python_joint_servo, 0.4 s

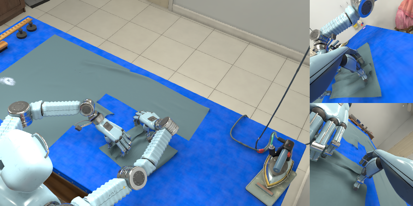R joints 79 31 -21 33 86 -76 -65, 726 -95 36, 1 2 -100, 38 93 2, 87, tips 17 38 127, 25 141 128, 7 141 127, -11 142 122, -28 145 106. L joints 80 46 -62 85 113 -54 -44, 556 -53 33, 0 0 -100, -5 100 0, 53, tips 16 -54 128, 25 -124 128, 6 -124 127, -11 -125 123, -28 -127 106. Torso joints 301. Camera -271 -700 1478, 60 33 -73, 53 -84 5
right.servo_j([1.382, 0.539, -0.367, 0.568, 1.495, -1.333, -1.130])
right.gripper.move(0.087)
right.move_thumb(0.017, 0.038, 0.127)
right.move_index(0.025, 0.141, 0.128)
right.move_middle(0.007, 0.141, 0.127)
right.move_ring(-0.011, 0.142, 0.122)
right.move_little(-0.028, 0.145, 0.106)
left.servo_j([1.396, 0.811, -1.090, 1.483, 1.968, -0.937, -0.761])
left.gripper.move(0.053)
left.move_thumb(0.016, -0.054, 0.128)
left.move_index(0.025, -0.124, 0.128)
left.move_middle(0.006, -0.124, 0.127)
left.move_ring(-0.011, -0.125, 0.123)
left.move_little(-0.028, -0.127, 0.106)
torso.move(0.301)

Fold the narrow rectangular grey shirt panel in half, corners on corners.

right.servo_j([1.363, 0.529, -0.364, 0.556, 1.492, -1.318, -1.153])
right.move_thumb(0.017, 0.037, 0.127)
right.move_little(-0.028, 0.145, 0.107)
left.servo_j([1.376, 0.800, -1.092, 1.474, 1.956, -0.925, -0.777])
left.gripper.move(0.054)
left.move_thumb(0.016, -0.055, 0.128)
left.move_ring(-0.011, -0.124, 0.122)
